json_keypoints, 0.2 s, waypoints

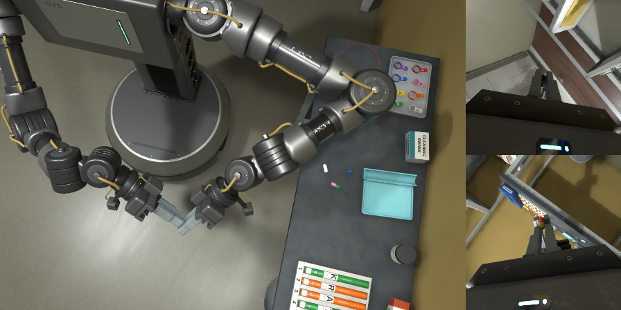R 495 282 115, 31 84 -44, -68 -14 -72, 9. L 509 298 99, 65 -55 -52, 69 13 71, 9. Camera 568 431 1085, -25 -6 -97, -23 97 0
{"right": {"points": [458.7, 181.4, 168.6, 505.1, 284.4, 125.7, 485.7, 280.5, 104.9]}, "left": {"points": [431.3, 364.3, 162.0, 519.4, 300.2, 109.6, 499.2, 296.3, 88.6]}}

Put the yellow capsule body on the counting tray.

{"right": {"points": [460.1, 182.5, 166.5, 506.5, 284.8, 122.3, 488.5, 281.3, 103.1]}, "left": {"points": [433.9, 365.2, 158.9, 521.0, 299.9, 106.5, 502.4, 296.4, 87.1]}}
